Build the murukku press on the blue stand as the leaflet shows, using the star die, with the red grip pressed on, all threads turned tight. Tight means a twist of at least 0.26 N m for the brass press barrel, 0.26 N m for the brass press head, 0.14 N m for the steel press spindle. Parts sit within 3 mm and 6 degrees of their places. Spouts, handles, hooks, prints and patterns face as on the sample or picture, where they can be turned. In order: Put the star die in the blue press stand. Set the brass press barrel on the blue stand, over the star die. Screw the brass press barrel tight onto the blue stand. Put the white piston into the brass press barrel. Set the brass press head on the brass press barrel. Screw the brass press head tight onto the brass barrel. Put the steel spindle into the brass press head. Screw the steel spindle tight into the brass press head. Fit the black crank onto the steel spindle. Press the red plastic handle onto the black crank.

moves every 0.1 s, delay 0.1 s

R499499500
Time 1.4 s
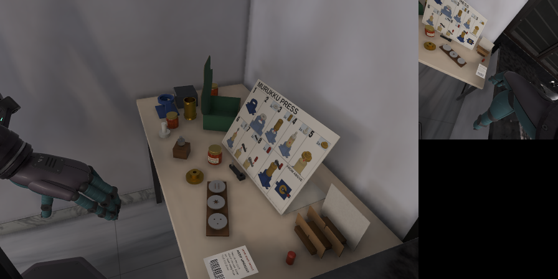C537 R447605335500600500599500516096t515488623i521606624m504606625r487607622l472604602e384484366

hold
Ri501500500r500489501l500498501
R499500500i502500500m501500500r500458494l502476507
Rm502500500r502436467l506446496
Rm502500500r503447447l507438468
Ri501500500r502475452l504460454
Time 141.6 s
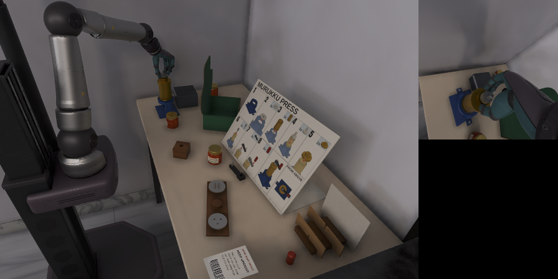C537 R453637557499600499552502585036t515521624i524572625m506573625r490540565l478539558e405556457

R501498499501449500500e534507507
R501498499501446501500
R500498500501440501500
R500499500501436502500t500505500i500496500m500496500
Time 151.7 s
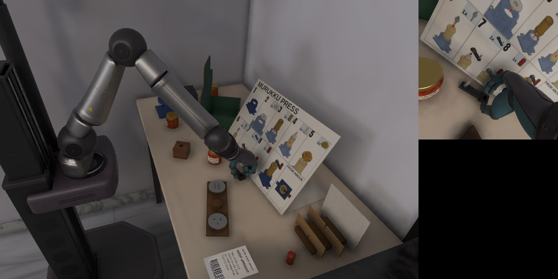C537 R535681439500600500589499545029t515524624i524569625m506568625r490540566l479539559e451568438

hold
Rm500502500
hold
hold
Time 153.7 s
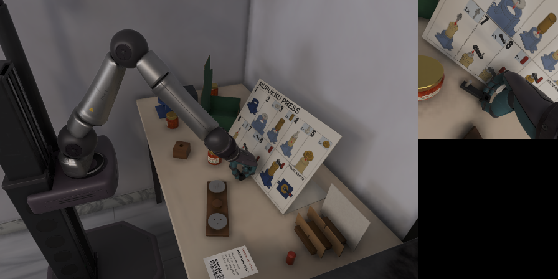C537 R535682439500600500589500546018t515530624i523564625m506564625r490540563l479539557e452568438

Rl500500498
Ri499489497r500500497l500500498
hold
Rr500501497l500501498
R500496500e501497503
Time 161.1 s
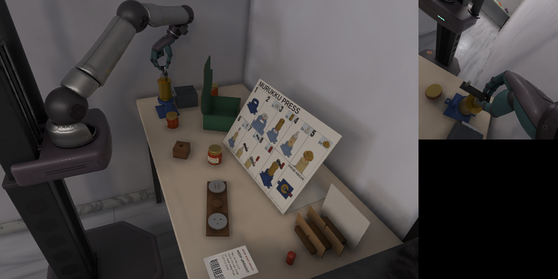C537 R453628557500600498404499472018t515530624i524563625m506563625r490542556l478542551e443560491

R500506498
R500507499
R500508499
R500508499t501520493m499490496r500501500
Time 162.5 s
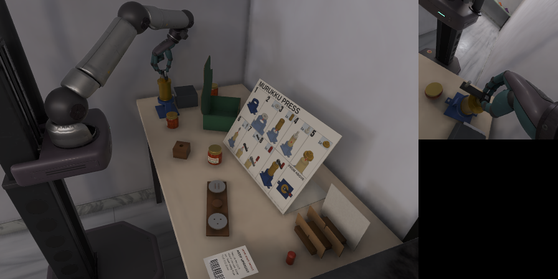C537 R453632557500600498404499472018t514530624i524563625m506563625r490543556l478542551e444562491

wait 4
R499500499500499500500t502518495i499490497m500491497
R500501499t501508498i500495499m500496499
Rt500499500i500501500m500501500
Rt500498500i500503500m500503500
R500500498500501500500t500496500i499505500m500505500
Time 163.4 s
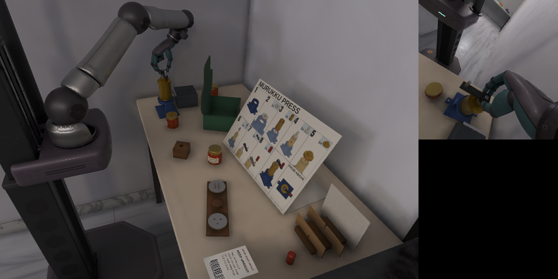C537 R453632557500600498404499471020t515529624i524564626m506564626r490543556l478542551e444562492

Rt500494500i500507500m500506500r500499502l500499501
Ri500505500r500499504l501498505
Rt500498500m500502500r500497505l500499504
R499499499r500498506l500499503
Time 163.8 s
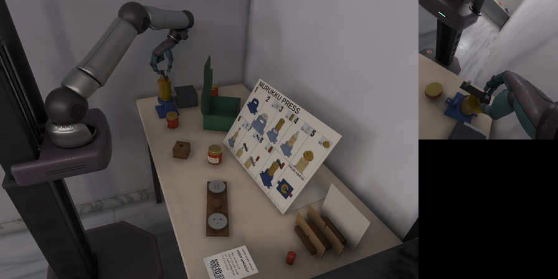C537 R454633557500600498404499472030t514524624i524569626m506569625r490542557l478541551e444562491

R499497499r500500504l501498503
R499488499r500501504l501498503
R500475496500501500500t501499500i500501500m500501500r500500502
R505462487500508500500r500500502l500500502
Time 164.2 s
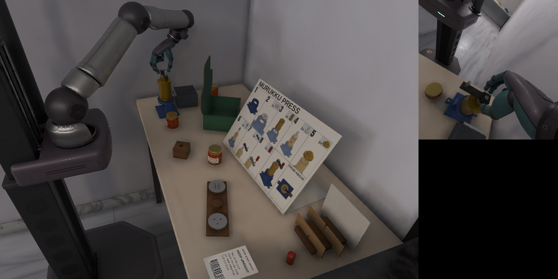C537 R453632557500600498404499472032t514523624i524571626m506571625r490541564l479538557e444562491

R511455475500515500500r500499501
R519456461500522499500t500499500
R524462451500525499500l500501501
R529472445500527499500
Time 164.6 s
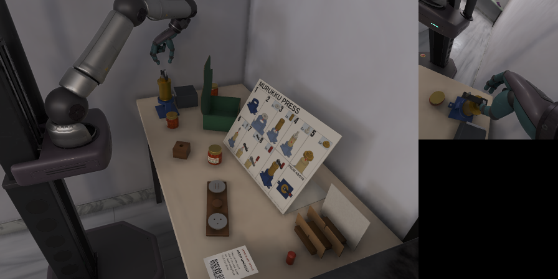C537 R456620552500600498402499483034t515522624i524572626m506571625r490540566l479538559e444552482

R532480442501527500500
R533488441500526500500e490472456
R534493440500526500500
R534497440500525499500
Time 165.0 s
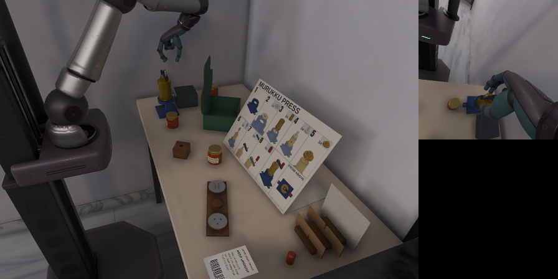C537 R468610531500600498402500519035t515522624i524572626m506572625r490540566l478539559e442539464

R535500439500525499500
R535503439500524499500
R534506440500524500500
R534508440500523500500
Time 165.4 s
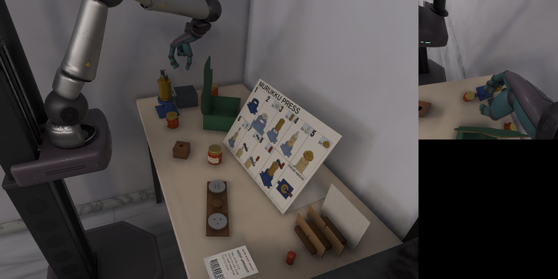C537 R480610510500600498412501548035t515522624i524572626m506572625r490540566l478539559e439533452

R534510440500523500500
R534511440500523499500
R534513440500523499500e504500486
R533514441500523499500
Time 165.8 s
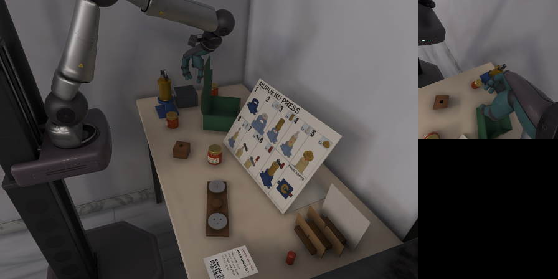C537 R493613490499600499429500570035t515522624i524572626m506572625r490540566l478539559e439531444

R533515441500523499500
R533516441500523499500
R533517441500523500500
R532519442500523500500
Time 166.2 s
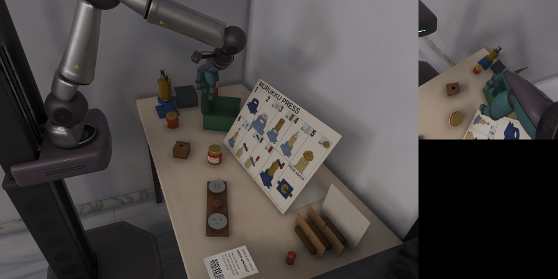C537 R503618472500600499448501586035t515522624i524572626m506572625r490540566l478539559e441532439

R532519442500523500500
R531520442500523499500
R531521442500523499500e521514484
R531522442499523499500e522516484
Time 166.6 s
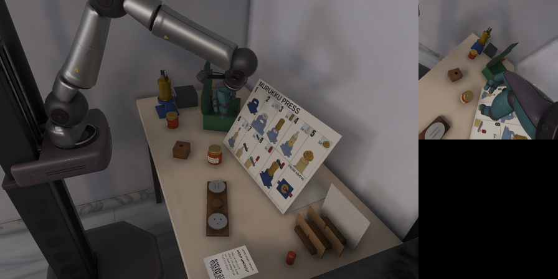C537 R516625449499600500478500598035t515522624i524572626m506572625r490540566l478539559e448536432

R531522442499523499500e523518483
R530522442500524499500
R529523442500524499500
R529524443500524499500
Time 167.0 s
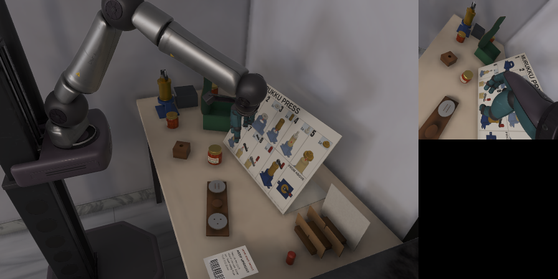C537 R526632431500600499502501600035t515522624i524572626m506572625r490540566l478539559e456542426

R529525443500524500500
R528525443500524500500
R527526443500525499500e520527478
R527526444500525499500
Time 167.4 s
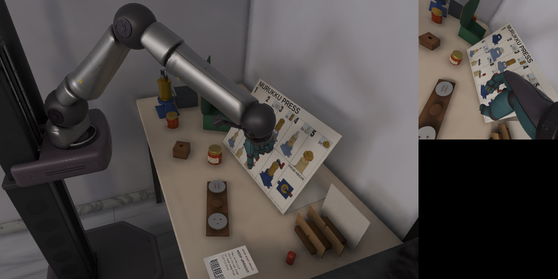C537 R537641411499600500531501595035t515522624i524572626m506572625r490540566l478539559e463550417

R526526444499525499500
R526527444499526499500
R525528443499527499500
R524529443500528499500
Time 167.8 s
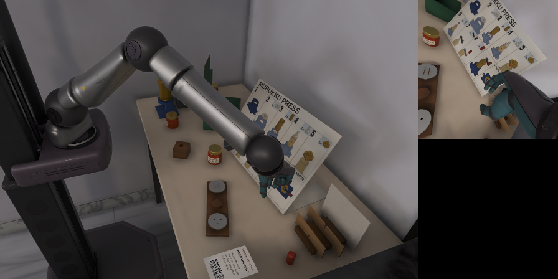C537 R548652388499600500562501579035t515522624i524572626m506572625r490540566l478539559e470560409

R523529444500528499500
R521528447500528499500
R518527451499526499500
R513523462499521499500
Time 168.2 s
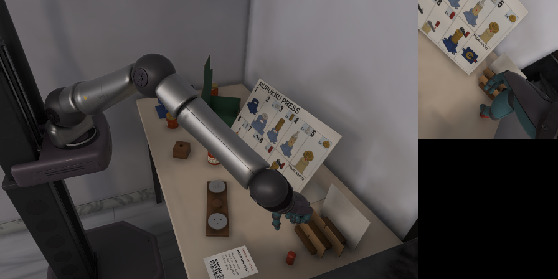C537 R556661371499600500582500557035t515522624i524572626m506572625r490540566l478539559e474572400

R508518473499516499500e506520494
R504510487
R501504495
R500500500500501500500
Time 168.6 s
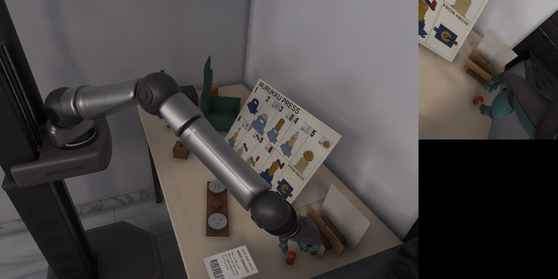C537 R560669357500600500594500534035t515522624i524572626m506572625r490540566l478539559e476580397

hold
hold
hold
hold
hold
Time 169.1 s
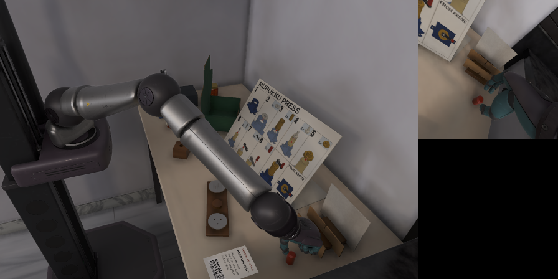C537 R561670357500600500594500533035t515522624i524572626m506572625r490540566l478539559e476581397

R498499501
R498499502
hold
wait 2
R499504501
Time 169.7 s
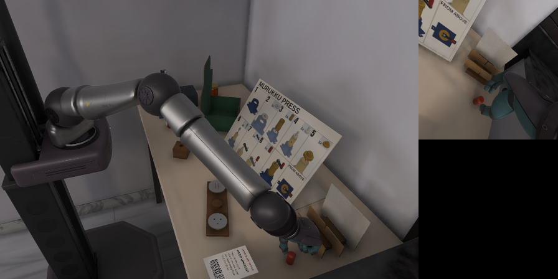C537 R561670357500600500594500534035t515522624i524572626m506572625r490540566l478539559e476580397

R499510501
R499516501
R499517500
R499515500
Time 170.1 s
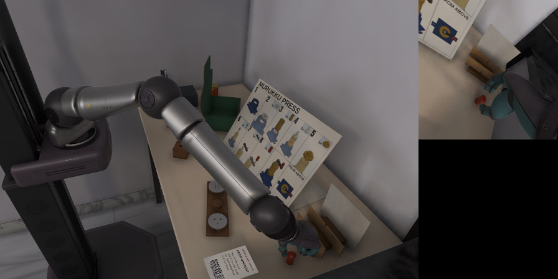C537 R561674358500600500594500534035t515522624i524572626m506572625r490540566l478539559e476582397

R499513500500500499500
R499508500
hold
hold
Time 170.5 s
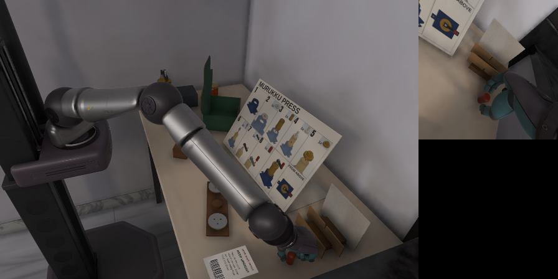C537 R561678357500600500594500534035t515522624i524572626m506572625r490540566l478539559e477585396

hold
R499500501t500511500i500488500m500488500
hold
Rt500511500i500491500m500492500
R499500500t500504499i499497499m500498499
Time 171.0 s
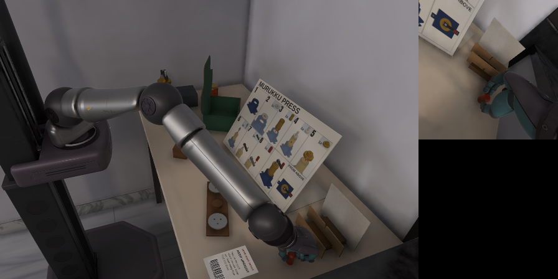C537 R561678357500600500594500534025t515526624i524567626m506566626r490540566l478539559e477585395

Rt501508497i499497498m500497497r500501498l501500498
Rt501513495i499494497m500493496r500500497
Rt501512496m500494497l501501497
Ri499493498r500500497
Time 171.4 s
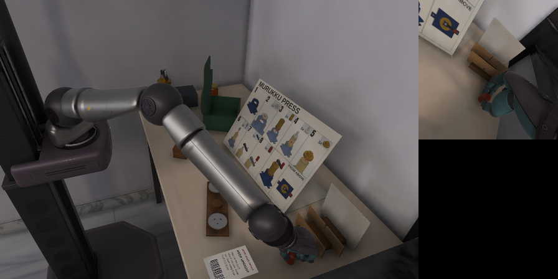C537 R561679357500600500594500534015t515532624i524562625m506562624r490540564l479539558e477586395

Rr500500497l501500498
Rl500500498
Rr500500497l500500498
hold
Rr500501497l500501498
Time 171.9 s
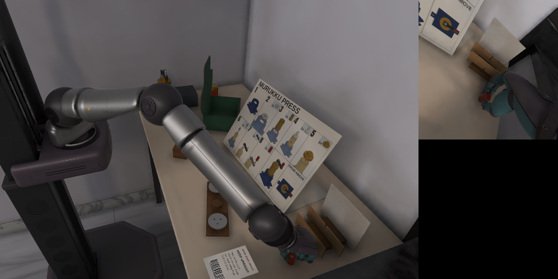C537 R561679357500600500594500534014t515532623i524561625m506561624r490540560l479540554e477586395

R498497501
R497489504
R495479509r500501498l500501498
R489471522500499500500
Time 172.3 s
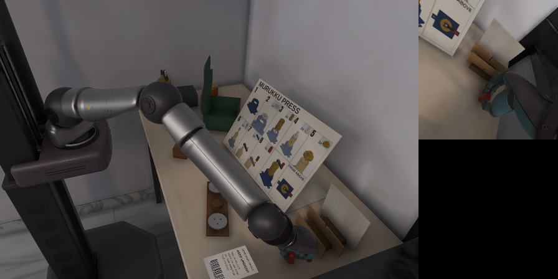C537 R560678358500600500594500533014t515532623i524561625m506561624r490541558l479541553e476585396

R483467535500498500500e492454527
R477466546500497500500r499502499
R474466551499496500500
R472467552500496500500
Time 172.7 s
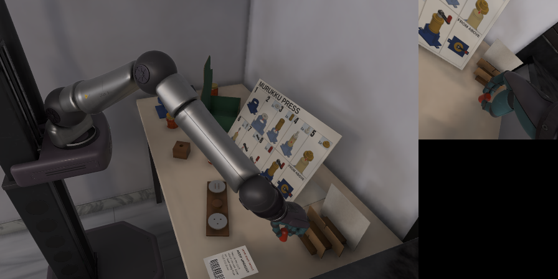C537 R555666370501600500593499536014t515532623i524561625m506561624r490542556l478542551e474570403

R472468553500496501500
R472468553500496501500
R472469553500495501500e472461532
R471470553500495500500e470464530
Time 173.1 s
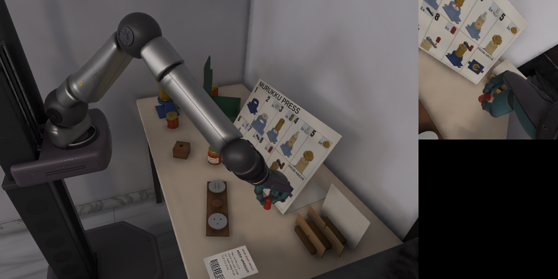C537 R545655388500600499592500540014t515532623i524561625m506561624r490543556l478542551e465552414

R470470553500495500500e468467529
R470471553501494500500
R470471553500494501500
R470472553500494501500
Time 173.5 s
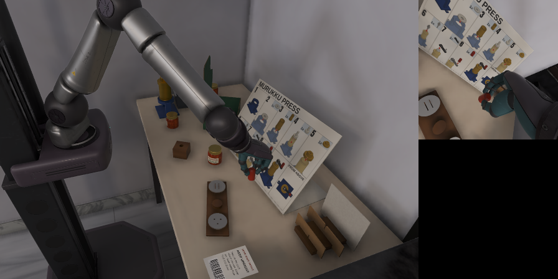C537 R535645407501600500589499546014t515532623i524561625m506561624r490543556l478542551e453540424

R469473553500494501500
R469474553501493500500
R469475553501493500500
R468475553500493500500
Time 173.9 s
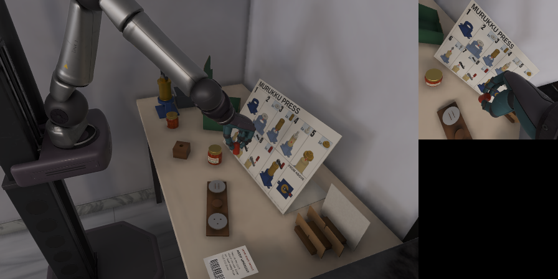C537 R526637423500600499586500552014t515532623i524561625m506561624r490543556l478542551e439531431

R468476553500493500500
R468476554500492500500
R468477554500492501500
R467478554500492501500
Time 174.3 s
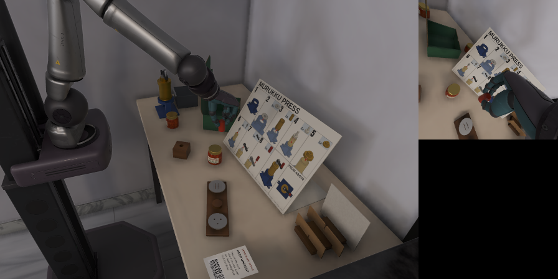C537 R514627445501600499580500560014t515532623i524561625m506561624r490543556l478542551e424525435

R466480554500492501500
R467481554501491500500
R467482554501491500500
R466483554501491500500
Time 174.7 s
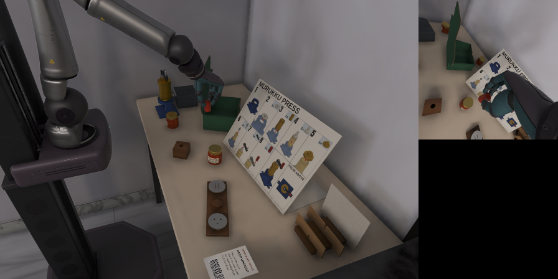C537 R502620464500600500573500568014t515532623i524561625m506561624r490543556l478542551e411522435

R466484555500491500500
R466485555500491500500
R466487555500491500500
R466488555500490500500t502512497m500495499
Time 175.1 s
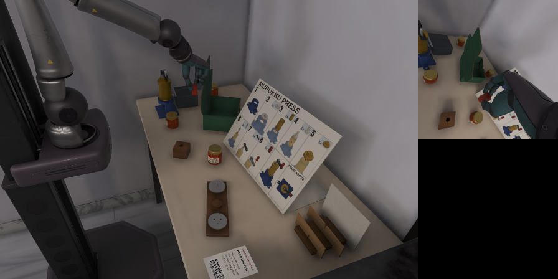C537 R491615484501600499566500575014t515532623i524561625m506561624r490543556l478542551e403522433

R466490556500490500500
R467492556501490500500
R467494556501490500500
R467497556501490501500
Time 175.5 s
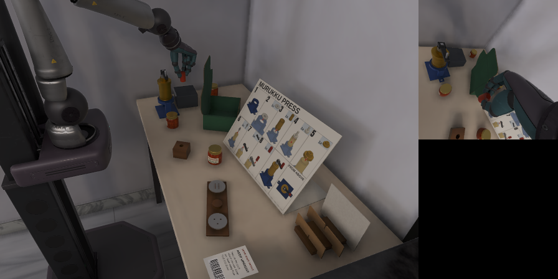C537 R479612504501600499556500583014t515532624i524562625m506562625r490543556l478542551e401522432

R467499557500490501500
R468502558500491500500
R469504557500491500500
R471507554501492500500
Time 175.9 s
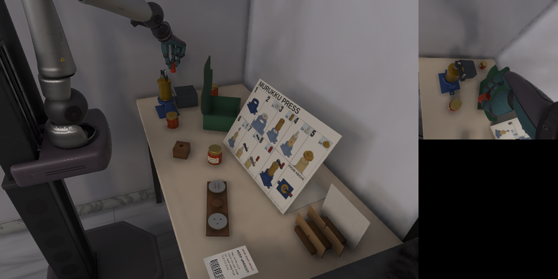C537 R468612524500600499546501589014t515532624i524562625m506562625r490543556l478542551e406522436

R474509549501492500500
R480511537501494500500
R486510526501496500500
R492507513
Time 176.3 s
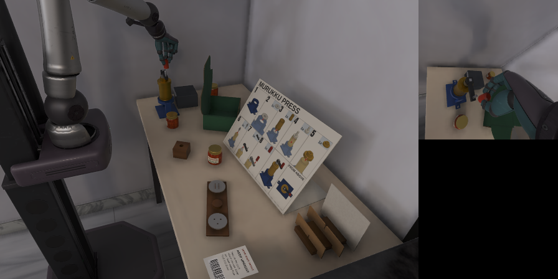C537 R459616541500600499538501593014t515532624i524562625m506562625r490543556l478542551e412523445

hold
R499500500
hold
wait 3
R500499497
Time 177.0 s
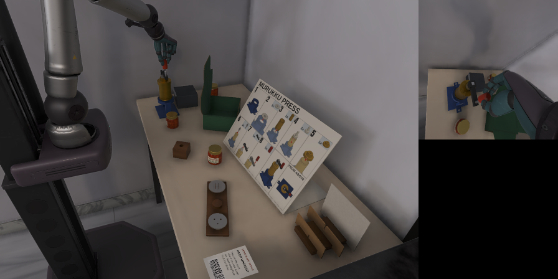C537 R458617543500600500537500593014t515532624i524562625m506562625r490543556l478542551e414524447

R500499496
hold
R500499498
hold
